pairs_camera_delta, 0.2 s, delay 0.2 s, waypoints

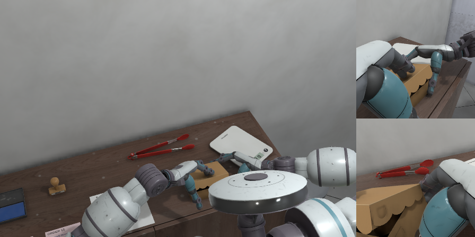R 169 225 1853, -78 59 23, -37 -72 58, 115, tips 21 -16 151, 29 126 155, 6 114 155. L 92 248 1697, 59 63 51, -29 75 -60, 119, tips 21 14 152, 30 -130 154, 6 -130 154. Camera 1462, -2 -73 -68

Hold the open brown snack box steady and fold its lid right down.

R: position x=+0 y=+0 z=+1 rotation rx=-0.2 ry=+0.1 rz=+0.2 grip=-15 thumb thumb_x=-1 thumb_y=+9 thumb_z=+2 index index_x=+0 index_y=-2 index_z=+0 middle middle_x=+0 middle_y=-3 middle_z=+0 | L: position x=-1 y=+29 z=+13 rotation rx=+0.6 ry=+2.1 rz=+1.4 thumb thumb_x=+0 thumb_y=+0 thumb_z=+0 index index_x=+0 index_y=+0 index_z=+0 middle middle_x=+0 middle_y=+0 middle_z=+0
